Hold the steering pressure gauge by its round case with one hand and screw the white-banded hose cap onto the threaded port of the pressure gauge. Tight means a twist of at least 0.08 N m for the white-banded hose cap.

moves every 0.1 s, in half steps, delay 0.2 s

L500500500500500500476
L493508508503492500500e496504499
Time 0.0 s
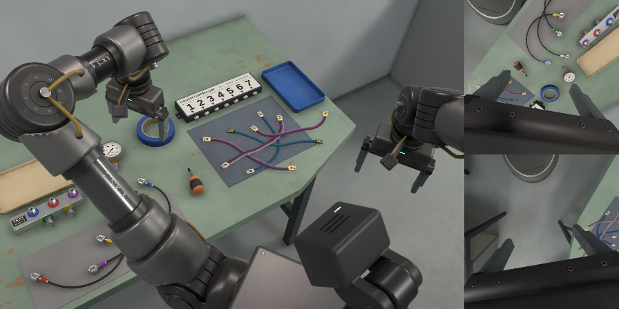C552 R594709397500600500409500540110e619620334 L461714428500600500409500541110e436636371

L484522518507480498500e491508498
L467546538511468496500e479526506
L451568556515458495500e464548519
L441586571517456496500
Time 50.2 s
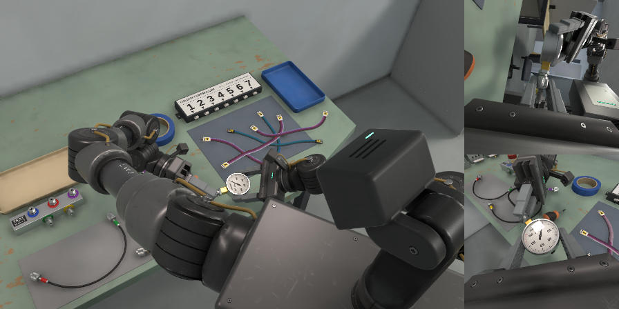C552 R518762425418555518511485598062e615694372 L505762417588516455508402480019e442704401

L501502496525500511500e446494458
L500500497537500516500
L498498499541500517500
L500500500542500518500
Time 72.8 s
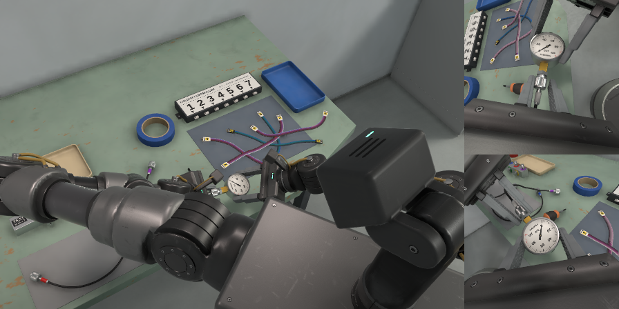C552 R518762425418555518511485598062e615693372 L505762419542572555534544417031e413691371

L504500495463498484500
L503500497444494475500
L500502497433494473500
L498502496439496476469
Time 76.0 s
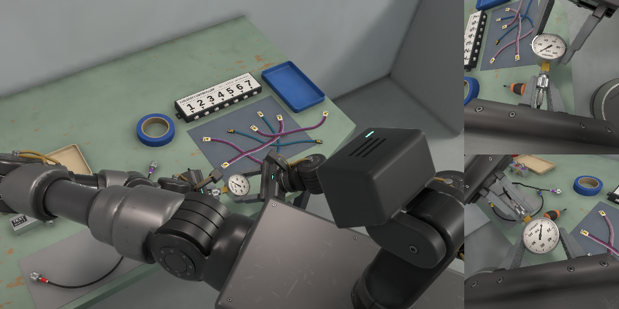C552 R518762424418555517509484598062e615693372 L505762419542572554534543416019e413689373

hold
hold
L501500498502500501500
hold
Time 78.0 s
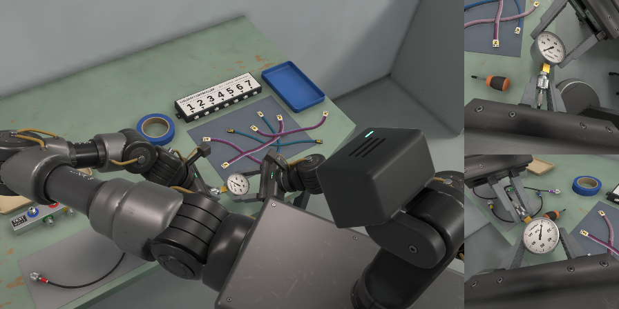C552 R518762425418555518511484598062e615693372 L505762418555580524542498409019e414682379

L500500497522502508500
hold
hold
hold
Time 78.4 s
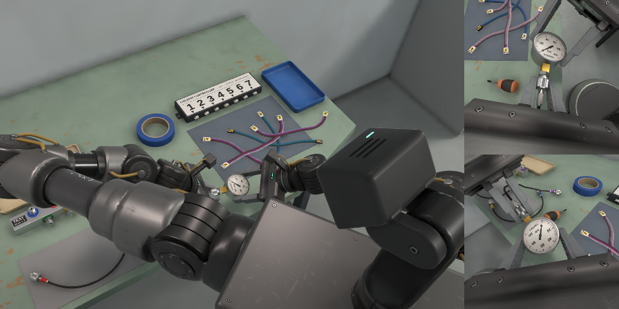C552 R518762424418555517510484598062e615693372 L505762419549578538540518410019e413683377

hold
L503498497502502501523
hold
hold
hold
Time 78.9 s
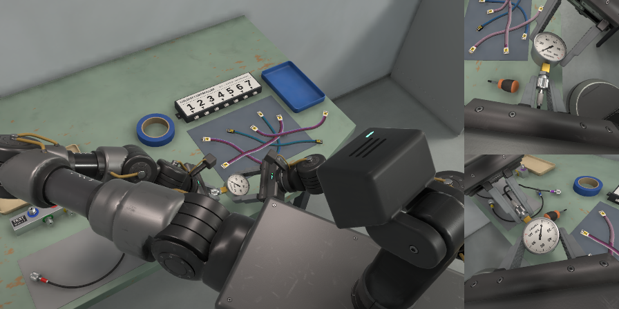C552 R518762424418555517510484598062e615693372 L505762419549579537539518410019e413683377

hold
hold
L501496498
L502480491
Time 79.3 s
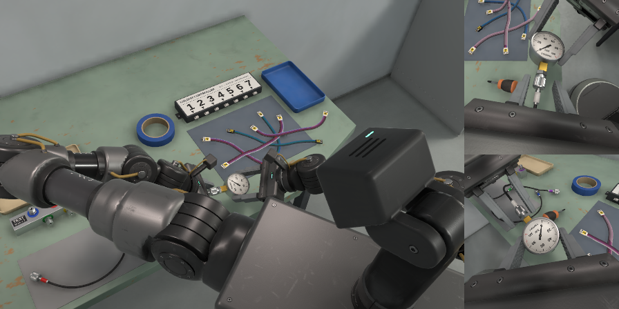C552 R518762425418555518512485598062e615693372 L505762418549579537539519410042e413683377

L499462480
L482450463
L461450445497502503500
L440462435493506505500
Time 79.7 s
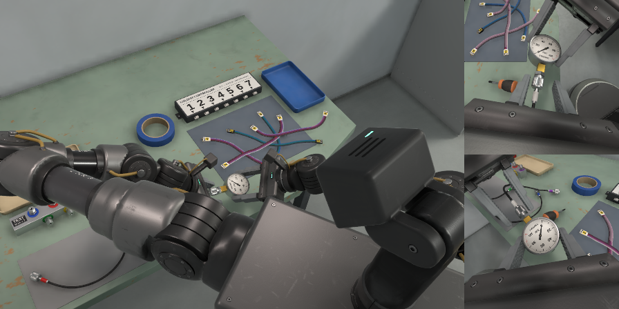C552 R518762425418555518511485598062e615693372 L505758416549578538539519410042e412675378

L429480435488510508500
L422498437485512508500
L418510439484512510500
L415522442485512511500
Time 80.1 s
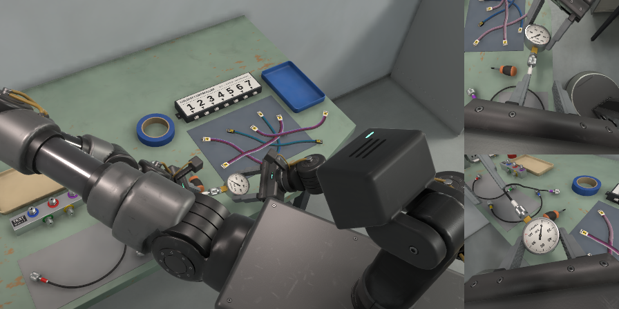C552 R518762425418555518511485598062e615693372 L495752405548581533535516408042e414652380

L417530443485514511500
L416540448484514512500
L420548454485512514500
L427560463487510512500
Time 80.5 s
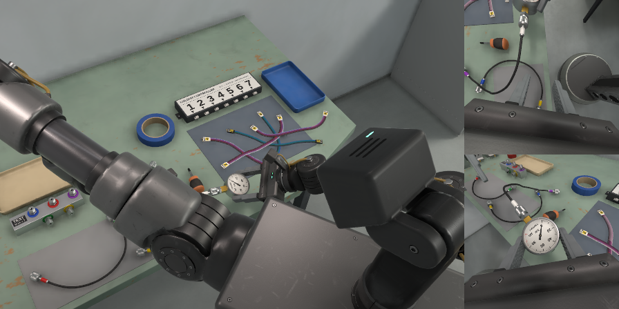C552 R518762425418555518511485598062e615693372 L478755394544587520526509404042e417639380

L434568472488510511500
L453562483
L471548493496504505500
L489526498
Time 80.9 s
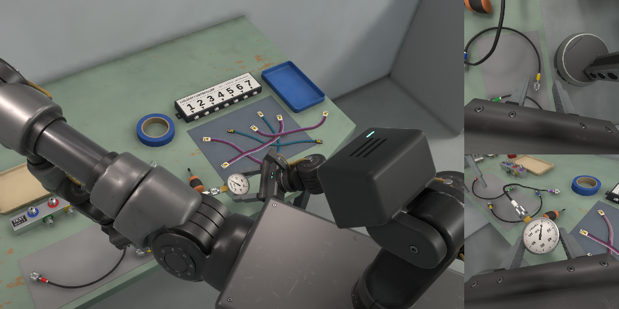C552 R518762425419555518512485598062e615693372 L462768386538592508518501402042e415645380

hold
hold
hold
hold
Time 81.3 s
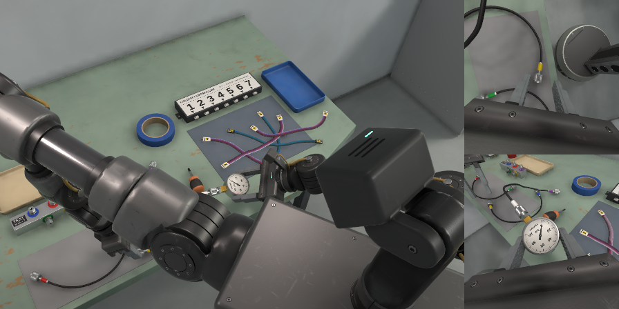C552 R518762425419555518511485598062e615693372 L460773386537593506517500401042e414648379

L497506503500494500500
L498516506500488500500
L502532507500488500500
L508542507
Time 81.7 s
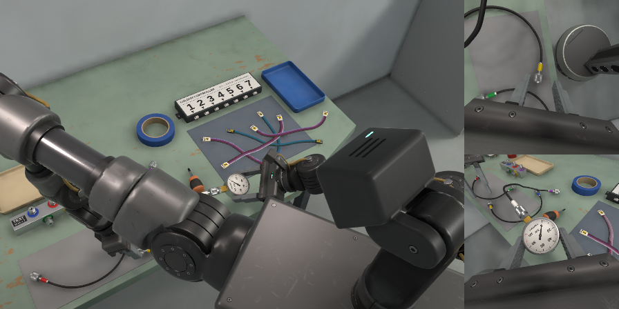C552 R518762425418555518511485598062e615693372 L459774386536593507519500402042e414650379

L509540502
L507530501
hold
L503504500
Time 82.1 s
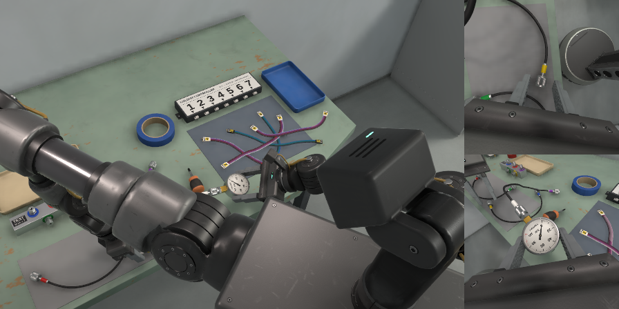C552 R518762425419555518511485598062e615693372 L460780387536593508523500403042e412657378

hold
L500500500501500498460
L500500500501500498460
L498500499500500500460
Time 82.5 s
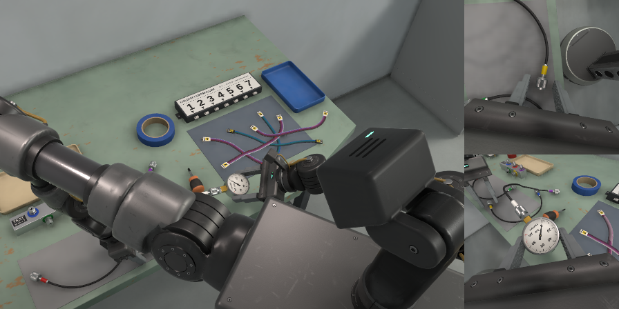C552 R518762425418555518511485598062e615693372 L461782387536593509523500403042e412659378

L501500498500500500460
hold
hold
hold
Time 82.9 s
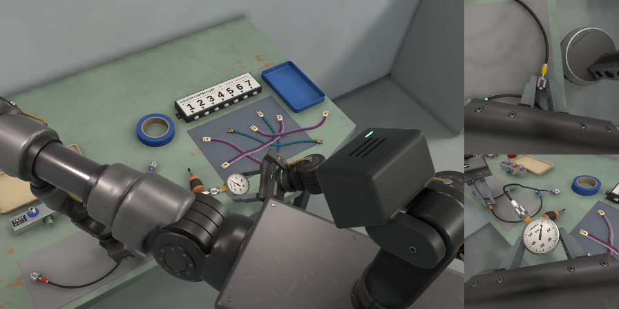C552 R518762425418555518511485598062e615693372 L461782387537593509523500403019e412659377

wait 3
L493484502500506500500
L482472505500512500500
L460466513500522500500
L443474517500530500500
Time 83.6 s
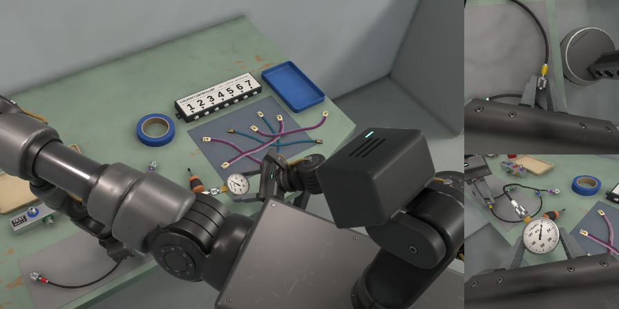C552 R518762425419555518511485598062e615693372 L459780388537593508519500402019e412656378

L428486522500534500500
L425500522500534500500
L425512522500534500500
L431520522499532502500
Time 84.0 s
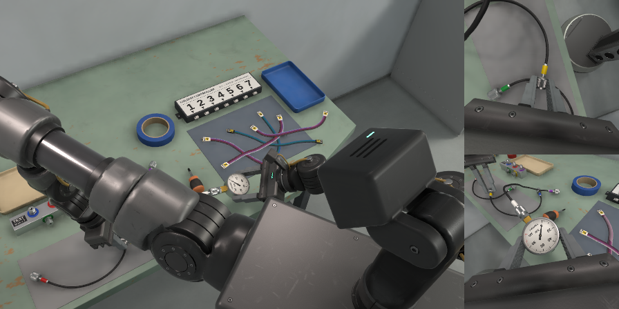C552 R518762425418555518512485598062e615693372 L447777392538592500498500400019e414650380

L449524516499528502500
L471524509502520501513
L487516502
hold
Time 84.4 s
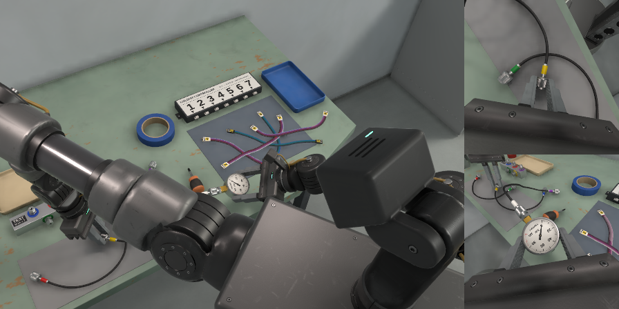C552 R518762425419555518512485598062e615693372 L437780395537593492480500402019e413654380

L500500500
hold
hold
hold
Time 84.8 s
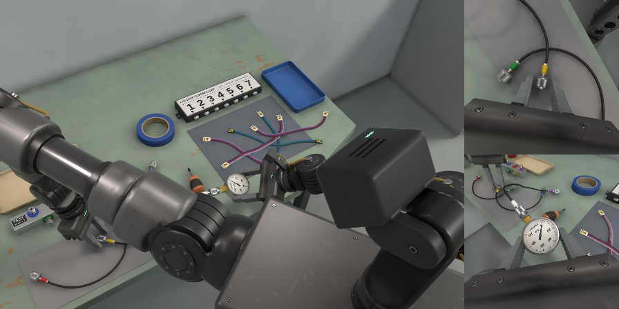C552 R518762425418555518511485598062e615693372 L435782395537593492478501403032e413656379

R501496498497500500500 L500474500
R501496498493502499500 L499446502
R500492500488502495500 L496410502
R500492500487502494500 L494392500
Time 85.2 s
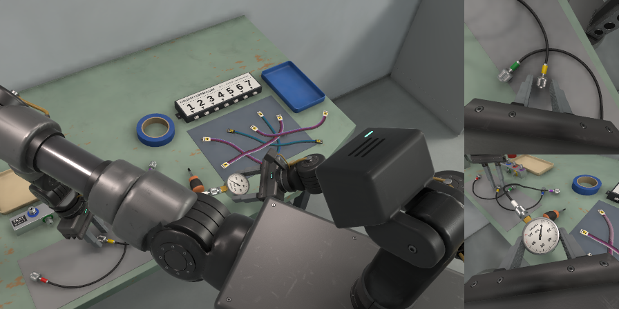C552 R518762425419555517512486598062e615693372 L435779395537593492478501402032e413655380

R499488502486502495500 L492382501500494500500
R498488499484504494500 L492380503498486499500
R498488499484504494500 L492380503498476499500
R498488499485504493500 L489384504498470499500
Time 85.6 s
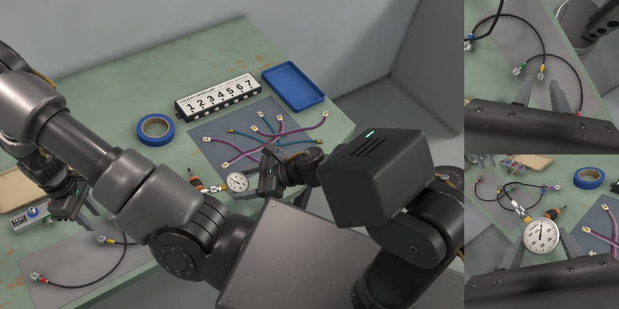C552 R518760425421560513513495599062e612691373 L434759396536593493480501402032e419635381

R498492499488502495500 L493408502500470500500
R500494500491502498500 L494438500500476500500
R502498501 L497470500500484500500
hold
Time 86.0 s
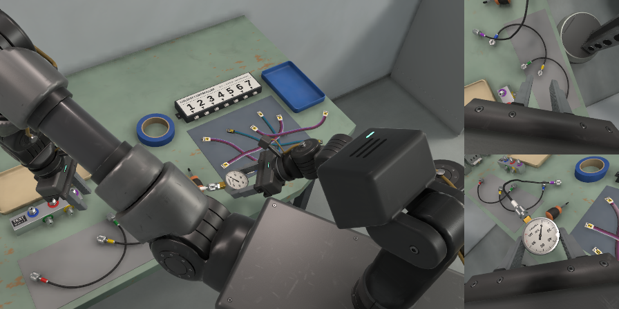C552 R517759425424564509515503599062e609687373 L432738397537593500499500400032e425615374

hold
L500500500
hold
hold
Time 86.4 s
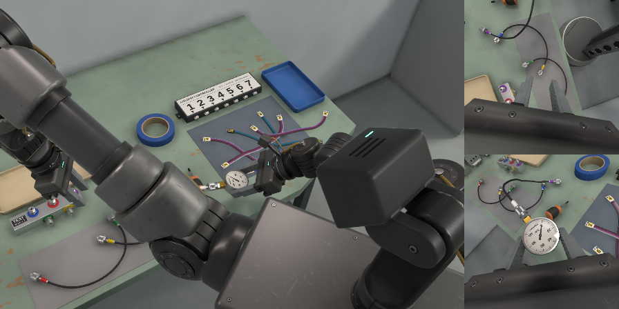C552 R517759425424565509515505599062e608687373 L432736397537593502504500400032e426612371

R501502498 L501502498
R500514500e500514500 L500516500e498518499
R500532500e499532502 L500534500e498536499
R500548500e497548500 L500550500e497550500
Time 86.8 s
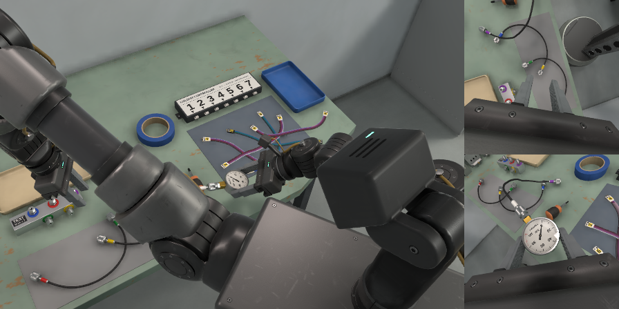C552 R517760425424565509515505599062e608688373 L432737397537593502504500400032e425613372

R500550500e497550497 L500550500e497550503
R501546498e498546499 L500544500e497546503
R501540498e500542500 L501540498e500542500
R501538498e500542500 L501540498e500542500
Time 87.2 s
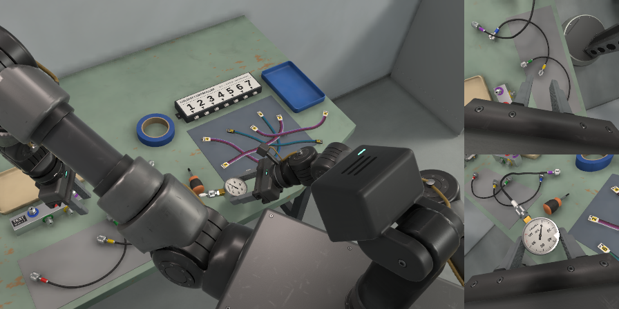C552 R517770425424565509515505599062e607697373 L432747397537593501504500400032e425623372

R501538498e500540500 L501538498e500542500
R500536500e502538501 L500536500e503538500
R500524500e505528504 L500524500e507528495
Re505516504 L501510498e507514495
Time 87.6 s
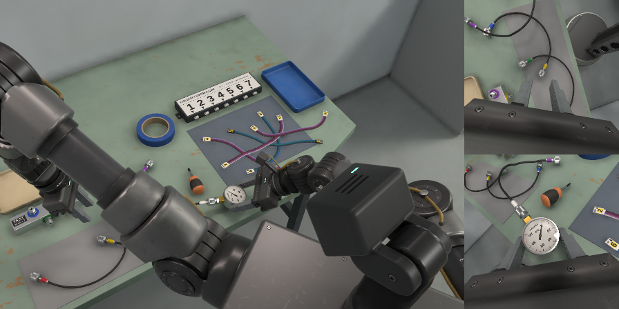C552 R517777425424565509515505599062e607703373 L432754397537593501504500400032e425629372

hold
hold
hold
hold
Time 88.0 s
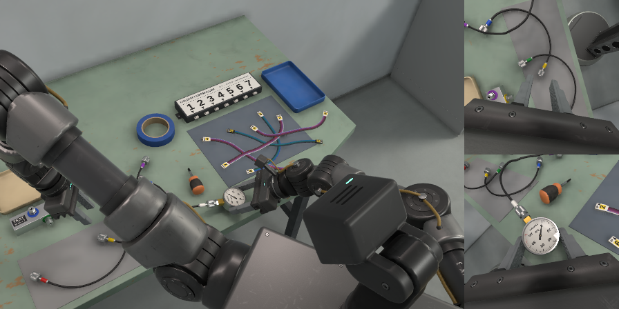C552 R517779425424565509515505599062e608707373 L432756397537593502504500400032e426632371

hold
hold
hold
hold
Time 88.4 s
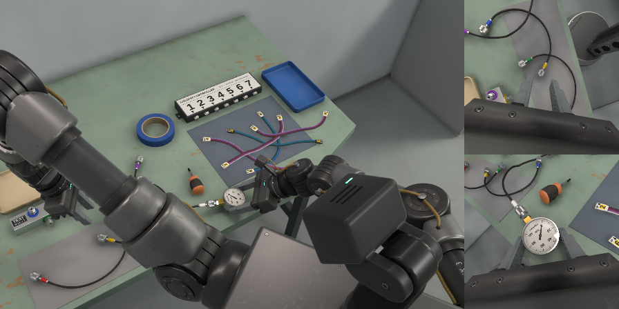C552 R517779425424565509515505599062e608707373 L432756397537593502504500400032e426632371

hold
hold
hold
R501504498
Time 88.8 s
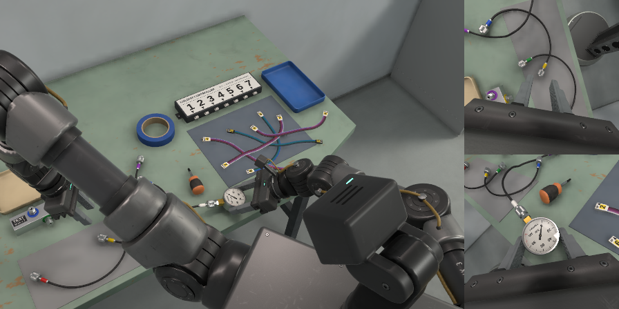C552 R517779425424565509515505599062e608707373 L432756397537593502504500400032e426632371

R501510498500500500500
R501512498
R500510500e495516496
R500508500e497520495
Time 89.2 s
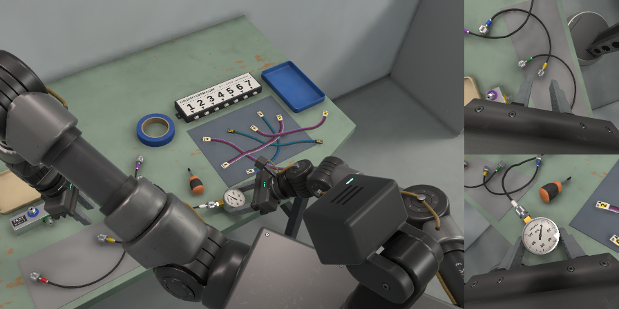C552 R517780425424565509515505599062e607708373 L432756397537593502504500400032e426632371

R503506500e497522495
R503504500
hold
hold
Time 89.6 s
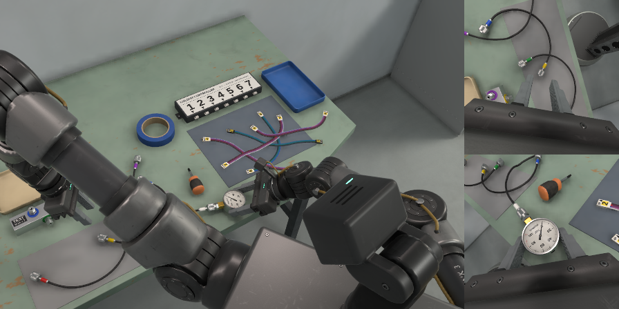C552 R517782425424565509515505599062e607711372 L432756397537593502504500400032e426632371

hold
hold
hold
R500502500500500500518
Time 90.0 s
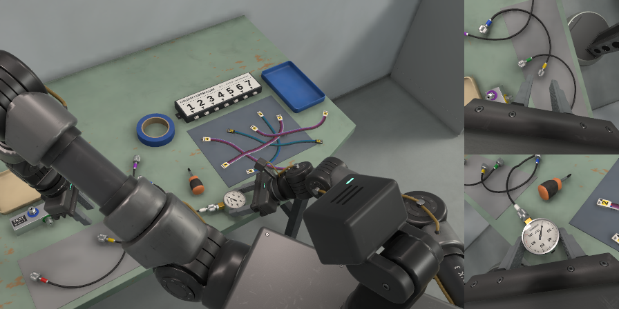C552 R517782425424565509515504599062e607711372 L432756397537593502504500400032e426632371

hold
hold
hold
hold
R504486498
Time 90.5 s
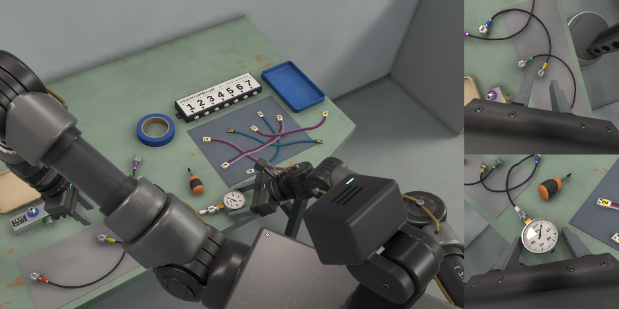C552 R517782425424565509515504599080e607711372 L432756397537593502504500400032e426632371

R507464498
R520438499
R534422498500500500506
R549412495
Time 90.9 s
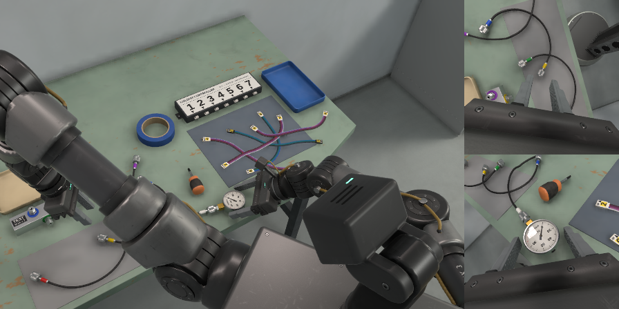C552 R518779425424565509515504599080e609710373 L432756397537593502504500400032e426632371

R559412493
R556426493
R545446494
R528468495
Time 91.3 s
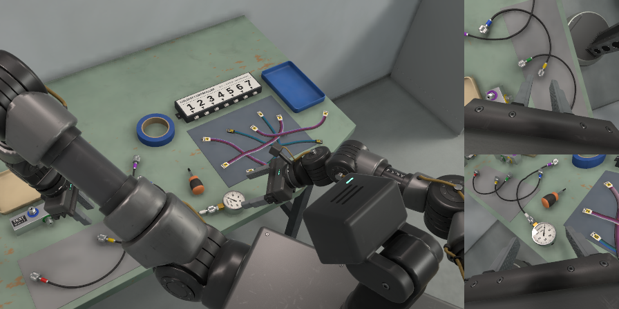C552 R526763424424565509516504599086e623699375 L432756397537593502504500400032e426632371

hold
hold
hold
hold
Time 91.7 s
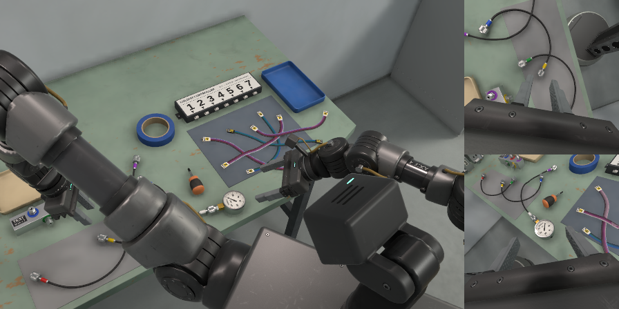C552 R533756423424565509515504599086e630694375 L432756397537593502504500400032e426632371

hold
hold
hold
hold
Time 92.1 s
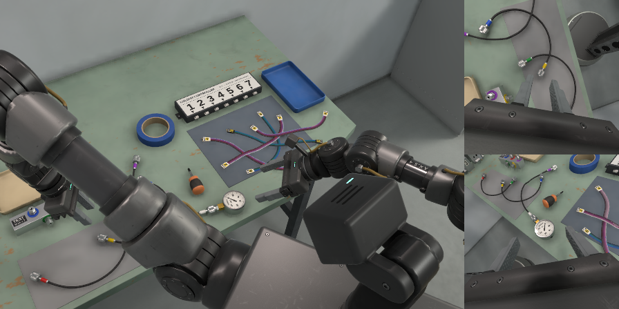C552 R533756423424565509515504599086e630694375 L432756397537593502504500400032e426632371

hold
hold
hold
hold
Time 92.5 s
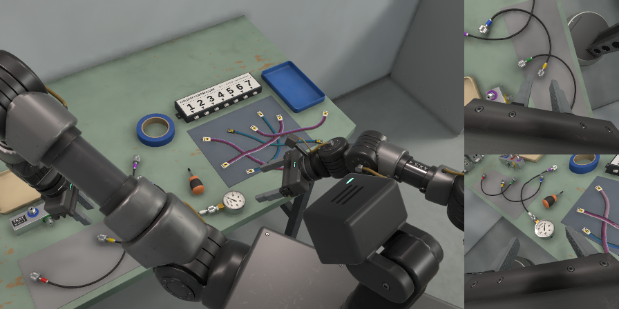C552 R533756424424565509515504599086e630694375 L432756397537593502504500400032e426632371

done
